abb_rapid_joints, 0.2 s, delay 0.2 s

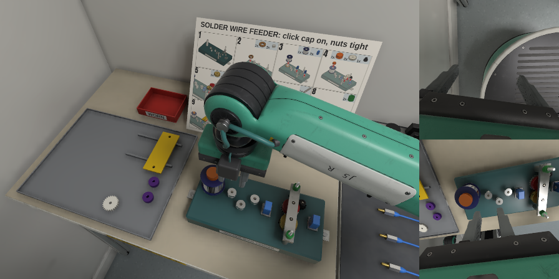R joints 79 44 -79 120 -95 97 -100, 487 -166 1008, 1 0 -100, -10 -99 0, 30. L joints -32 8 -10 86 0 -43 1, 185 246 433, 16 -1 -99, -20 -98 -2, 110. Torso joints 666. Camera 262 -185 1434, 58 16 -80, 22 -97 -3
T_ROB_R: MoveAbsJ [79.4,44.2,-78.9,119.8,-95.3,96.6,-99.6], vmax, fine, tool0;
T_ROB_R: g_MoveTo 29.7;
T_ROB_L: MoveAbsJ [-32.2,8.3,-10.0,85.5,0.2,-43.4,1.2], vmax, fine, tool0;
T_ROB_L: g_MoveTo 110.0;
Set_torso [665.8];

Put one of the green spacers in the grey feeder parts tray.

T_ROB_R: MoveAbsJ [76.2,62.5,-77.2,130.1,-94.7,94.5,-107.4], vmax, fine, tool0;
T_ROB_L: MoveAbsJ [-32.2,8.3,-10.0,85.5,0.2,-43.5,1.2], vmax, fine, tool0;
